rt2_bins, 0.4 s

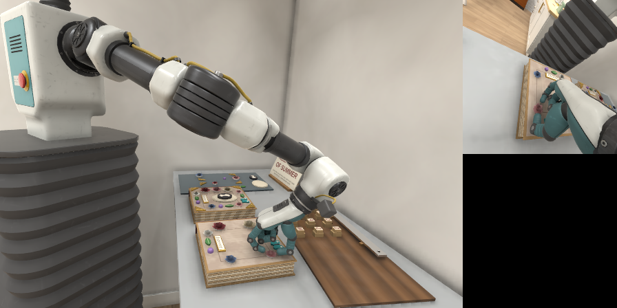R 173 -575 42, 0 1 -100, -45 89 0, 15, tips 18 26 107, 18 67 108, 6 45 63, -10 42 56, -22 42 51. Base. Camera -304 -778 398, 80 56 -23, 58 -81 5

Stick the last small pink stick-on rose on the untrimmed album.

0 128 128 132 128 128 128 217 128 128 128 127 128 128 128 128 134 128 127 134 128 127 133 128 128 128
